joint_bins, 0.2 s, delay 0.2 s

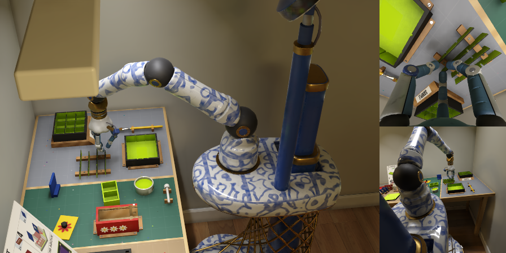R joints 4 49 -29 85 26 53 -52, 551 -206 71, -1 0 -100, 98 20 -1, 17, tips 0 -16 147, 14 8 147, -14 8 146. Torso joints 535. Base. Camera 423 1366 1331, -11 -79 -60, -99 13 1

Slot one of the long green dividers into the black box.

125 132 129 124 129 128 135 31 128 128 128 128 128 128 128 128 128 128 128 128 128
